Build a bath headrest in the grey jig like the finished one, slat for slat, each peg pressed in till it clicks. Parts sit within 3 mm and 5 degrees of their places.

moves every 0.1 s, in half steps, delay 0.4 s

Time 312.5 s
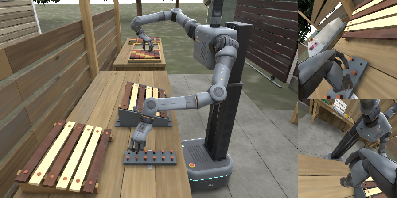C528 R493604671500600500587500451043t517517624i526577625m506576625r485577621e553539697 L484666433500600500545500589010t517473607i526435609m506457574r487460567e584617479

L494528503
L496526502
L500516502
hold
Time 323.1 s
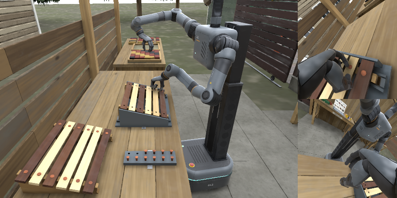C528 R493604671500600500587500451043t517517624i526577625m506576625r485577621e553540697 L509656581483598495581511442012t517472608i526431614m506456575r487460566e584628494

L488490393501472496500i500501499
L488498393504470498500
L488500393504468498500
L490500390502468498500
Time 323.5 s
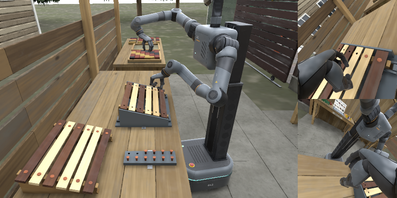C528 R493604671500600500587500451043t517517624i526577625m506576625r485577621e553539697 L507646561484599494587511452011t517473608i526434610m506456575r487460566e591622482

L490500390502468498500
L488500395504468498500e535476477
L488500393504468498500
L488500391502470498500
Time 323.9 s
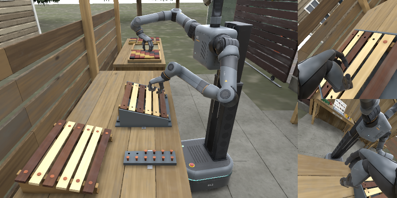C528 R493604671500600500587500451043t517517624i526577625m506576625r485577621e553539697 L505645537488599494596510473010t517472608i526435609m506456575r487460566e602617475

L488500393502470498500
L488500393502468498500
L490500390504468498500
L490500392504468498500
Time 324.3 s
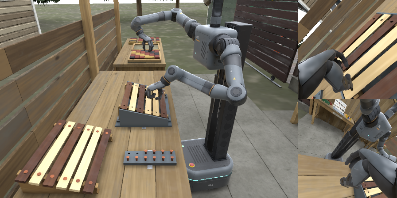C528 R493604671500600500587500451043t517517624i526577625m506576625r485577621e553539697 L502645514492600495600508497010t517472608i526435609m506456575r487460566e609612471

L488500393502468498500
L488500393501468496500
L488500393501470496500e489488489
L488502395502470498500e487488490
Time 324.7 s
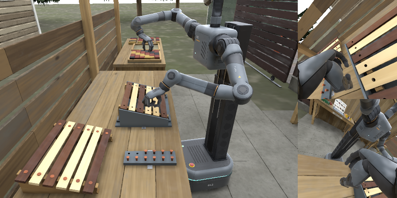C528 R493604671500600500587500451043t517517624i526577625m506576625r485577621e553539697 L500645490495600496598506520010t517472608i526435609m506456575r487460566e612610469

L490508394502472498500
L490518394502474498500
L491534400502480500500
L490548409502486500500
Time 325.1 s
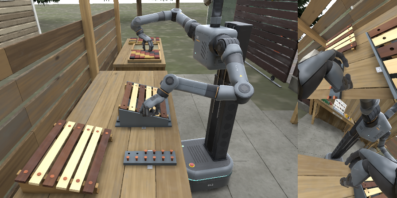C528 R493604671500600500587500451043t517517624i526577625m506576625r485577621e553540697 L497645466498600498590503543010t517472608i526435609m506456575r487460566e610608467

L492564420500490500500
L494570438498494500500
L497562464
L498544488
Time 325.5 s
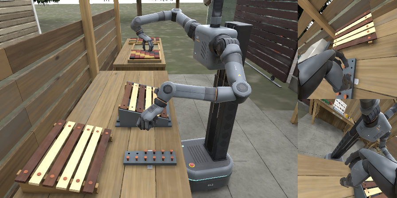C528 R493604671500600500587500451043t517517624i526577625m506576625r485577621e553540697 L495651444500600500581500558010t517472608i526435609m506456575r487460566e605608467

L500524502
L500506502
hold
hold
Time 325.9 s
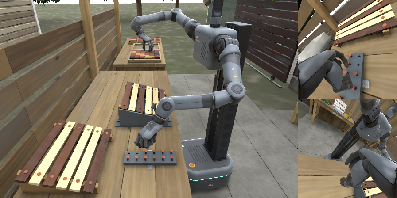C528 R493604671500600500587500451043t517517624i526577625m506576625r485577621e553540697 L494664432500600500579500561010t517472608i526435609m506456575r487460566e601611470

hold
L496512502
L495524507
L497528506
L498526502500498500500
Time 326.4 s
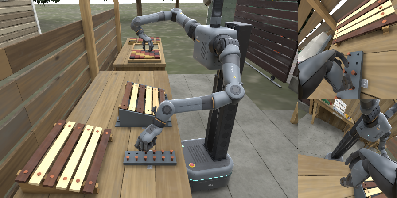C528 R493604671500600500587500451043t517517624i526577625m506576625r485577621e553540697 L494666432500600500579500561010t517472608i526435609m506456575r487460566e601611470

L500516500
hold
hold
Lt500498500i500503500
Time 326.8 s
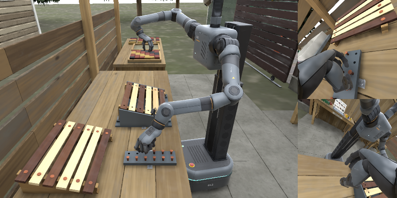C528 R493604671500600500587500451043t517517624i526577625m506576625r485577621e553540697 L493671433500600500579500561010t517472608i526435609m506456575r487460566e600613472

Lt500496500i499505500
L500500500
Lt500497500i499505500
Lt500498500i499505500
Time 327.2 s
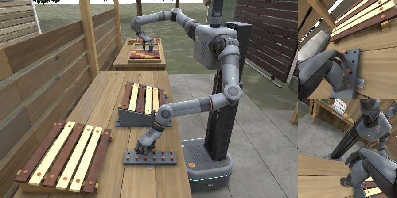C528 R493604671500600500587500451043t517517624i526577625m506576625r485577621e553540697 L493672433500600500579500562010t517472608i526436609m506456575r487460566e600614472

Li499505500
Lt500501499i500501499
Lt501498498i500502498m500500499r500500499
Lm500500497r500500497
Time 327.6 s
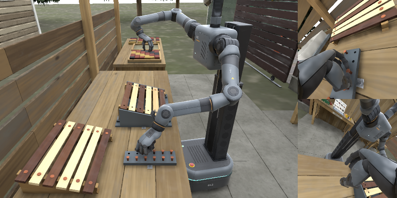C528 R493604671500600500587500451043t517517624i526577625m506576625r485577621e553540697 L493672433500600500579500562003t517468608i525442609m506456575r487460566e600614472

Lt501496499i500504499
Lm500500497r500500497
Lm500500497r500500497
Lm500500497
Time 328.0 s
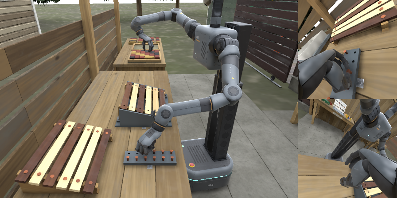C528 R493604671500600500587500451043t517517624i526577625m506576625r485577621e553540697 L493672433500600500579500562002t517468607i525443608m506456573r487460565e600614472

L500500500r500499498
L500486500
L501466504
L501438524500502500500e516480484
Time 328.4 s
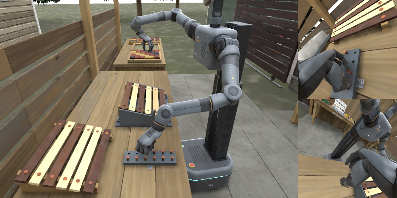C528 R493604671500600500587500451043t517517624i526577625m506576625r485577621e553540697 L493672433500600500579500562001t517468607i525444609m506456569r487460561e599614472

L502420548500506500500
L502416564500508502500
L504424576500508502500
L502438591498514502500
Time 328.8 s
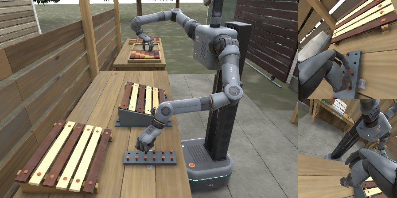C528 R493604671500600500587500451043t517517624i526577625m506576625r485577621e553540697 L493665435500600500579500561001t517468607i525444609m506456569r487459560e601612470

L503454598498520502500
L503474604498524502500
L504490608497528504500e512504502
L502496611497530504500
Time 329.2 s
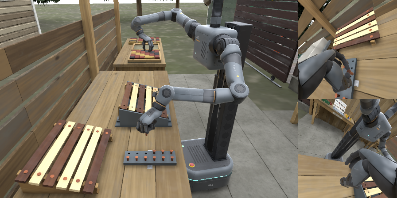C528 R493604671500600500587500451043t517517624i526577625m506576625r485577621e553539697 L494648452498600499583502555001t517468607i525444609m506456569r487459560e606609468

L504500610499530504500
L505500612499530504500
L504500610497530504500
L504500608497532506500
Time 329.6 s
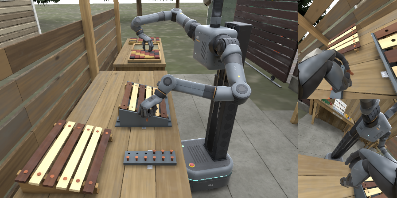C528 R493604671500600500587500451043t517517624i526577625m506576625r485577621e553540697 L494645475495600497593506537001t517468607i525444609m506456569r487459560e609610469

L504502610499532506500
L504500610499530504500
L502498609497530504500
L502500609497530504500e470512514
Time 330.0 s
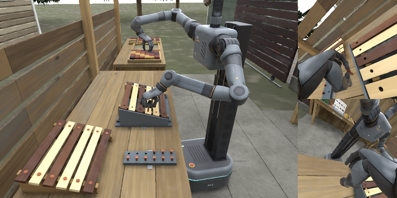C528 R493604671500600500587500451043t517517624i526577625m506576625r485577621e553540697 L495645499490599496598511515001t517468607i525444609m506456569r487459560e608614472

L504502608497530504500
L504500610497532506500
L504500608499530506500
L504500608499530504500
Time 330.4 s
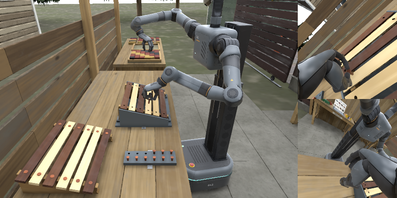C528 R493604671500600500587500451043t517517624i526577625m506576625r485577621e553539697 L496645523485599496599514492001t517468607i525444609m506456569r487459560e602617475

L504500608497530504500
L504500608497530504500
L504498610499528504500
L504494608499522504500
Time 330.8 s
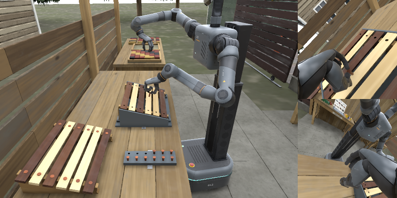C528 R493604671500600500587500451043t517517624i526577625m506576625r485577621e553539697 L497645551480598497592518466001t517468607i525444609m506456569r487459560e593622481

L504492606498518502500e444512552
L502496593500512502500e452508549
L500506577500508502500
L496520545
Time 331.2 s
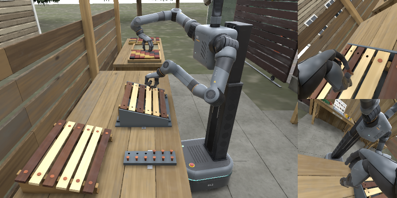C528 R493604671500600500587500451043t517517624i526577625m506576625r485577621e553539697 L498645572477597499585520451001t517468607i525444609m506456569r487459560e582625491

L494528517
L496520502
hold
hold
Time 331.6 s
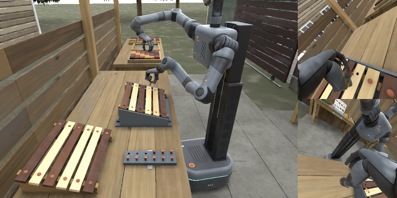C528 R493604671500600500587500451043t517517624i526577625m506576625r485577621e553539697 L497646588476597499581520445001t517468607i525444609m506456569r487459560e574627501

hold
hold
L500508500
L500518500502502498500
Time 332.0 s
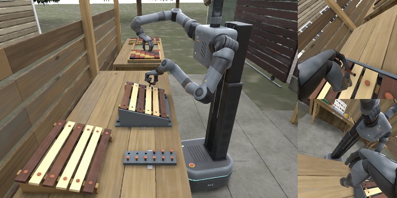C528 R493604671500600500587500451043t517517624i526577625m506576625r485577621e553539697 L497649589476597500581520445001t517468607i525444609m506456569r487459560e575628501

L496518501
L490514499
L492516499
L494520499
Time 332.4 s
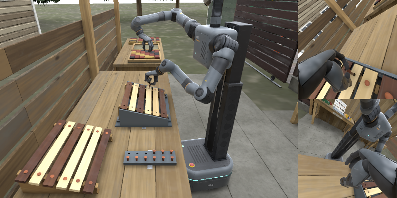C528 R493604671500600500587500451043t517517624i526577625m506576625r485577621e553539697 L497650589476597500581520444001t517468607i525444609m506456569r487459560e575628501

L496522499498498502500
L494524499
L494528499500500500500
L494528499
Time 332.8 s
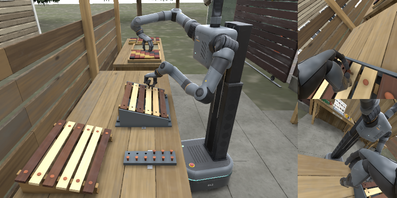C528 R493604671500600500587500451043t517517624i526577625m506576625r485577621e553539697 L495654589477597501581520444001t517468607i525444609m506456569r487459560e576628501

L494526497
hold
hold
L500506498t501497500i500502499m500500499
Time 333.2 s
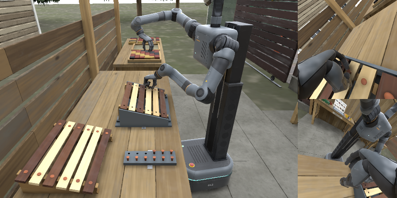C528 R493604671500600500587500451043t517517624i526577625m506576625r485577621e553539697 L494658589475597500581521445002t517468607i525444608m506456569r487459560e576629502

L500500498t500499500i500501500m500500499
Lt500501500i500499500m500500501
Lt500502500m500500501
Lt500503500i500497500
L502498498t500504500i500497500
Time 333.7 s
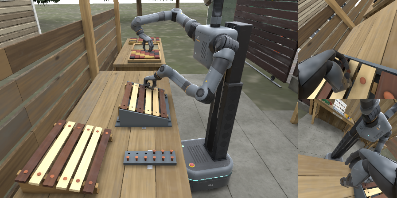C528 R493604671500600500587500451043t517517624i526577625m506576625r485577621e553539697 L494658589476597500581520445002t517468607i525444608m506456568r487459560e576629502

L506490497t500506501i501492500m500500501r500500501
L507482495t500503501i501491501m500500503r500501503
L511484491495498493500t501500500i501492500m500500504r500501505
L516498486490498485500t500498500i500498500m500500504
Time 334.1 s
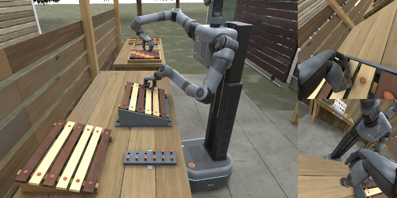C528 R493604671500600500587500451043t517517624i526577625m506576625r485577621e553539697 L494658589476597500581520445005t517471607i525442608m506456569r487459560e577629502

L509504491493498489500i500501500m500500503r500500503
L501508496
L498510500
L498514500t501500500
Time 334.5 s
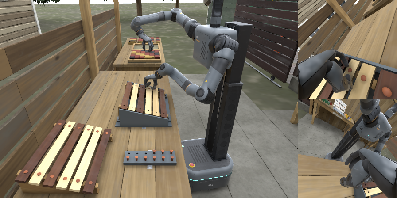C528 R493604671500600500587500451043t517517624i526577625m506576625r485577621e553539697 L497656586481598496582514445011t517473607i526433609m506456573r487460565e576628501

L496522501
L496530499
L498528496i500498503
Li500496505
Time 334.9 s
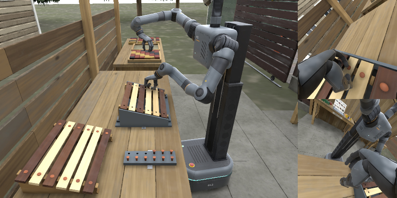C528 R493604671500600500587500451043t517517624i526577625m506576625r485577621e553539697 L497658586482598495583512445009t517472607i526436608m506456574r487460566e575628501

Li500495506
Li500495507
L501522496i500494508
L503512496i501493508
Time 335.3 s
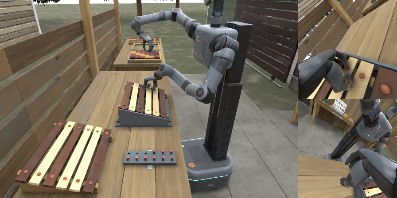C528 R493604671500600500587500451043t517517624i526577625m506576625r485577621e553539697 L496659586481598497582514445008t518472607i525438605m506456574r487460566e576628502

L507500495i501492508
L518486498e499494490
L530476498498502498500i501494504e504496485
L534476500500504502500i500499500e510500487
L540484501500504502500i500504496e521502487
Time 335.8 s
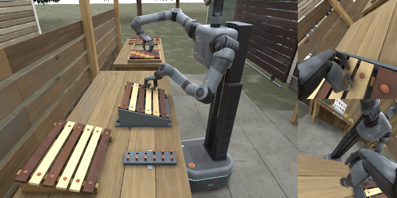C528 R493604671500600500587500451043t517517624i526577625m506576625r485577621e553539697 L497657586482598496583513445010t518472607i526436610m506456574r487460566e576628501

L558492498501508506500e538502479
L576502498503512508500i500503497e556504466
L576518498503510508500
L566532499503508506500
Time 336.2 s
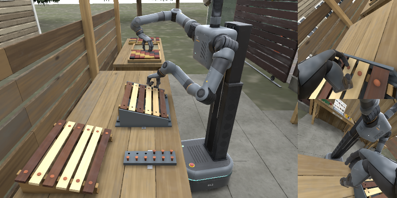C528 R493604671500600500587500451043t517517624i526577625m506576625r485577621e553539697 L504653586481598496581513444012t518472607i526432612m506456574r487460566e578628498

L542536501
L518530500
L504518499
hold
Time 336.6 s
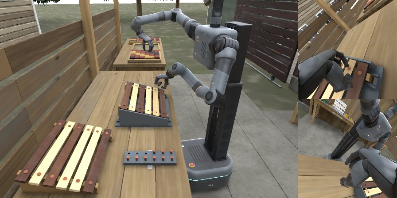C528 R493604671500600500587500451043t517517624i526577625m506576625r485577621e553539697 L520656586476597500576519438010t518472607i526435609m506456574r487460566e591629492

hold
hold
hold
L496506501495500493500
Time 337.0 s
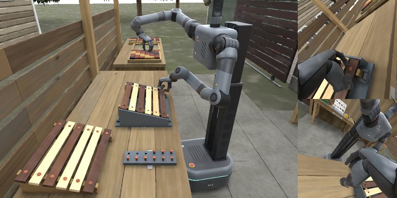C528 R493604671500600500587500451043t517517624i526577625m506576625r485577621e553539697 L522661586476597500576519437010t518472607i526435609m506456574r487460566e594629492

L494514503490498487500
L494512503491498489500
L496510501
L498510500
L498512500
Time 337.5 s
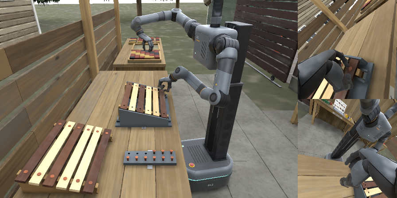C528 R493604671500600500587500451043t517517624i526577625m506576625r485577621e553539697 L522662586479598497576515437010t518472607i526435609m506456574r487460566e591630493

L496522499
L494532499i500500501
L496532497
Li500497505
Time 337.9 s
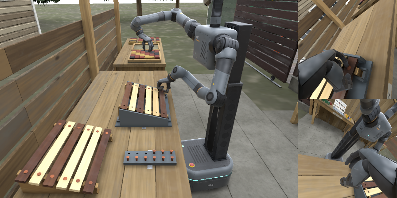C528 R493604671500600500587500451043t517517624i526577625m506576625r485577621e553539697 L521664586482598494577510437010t518472607i526435608m506456574r487460566e590630494

Li500495507
Li500494508
L503522492t499500501i500493509
L505510491i500492510
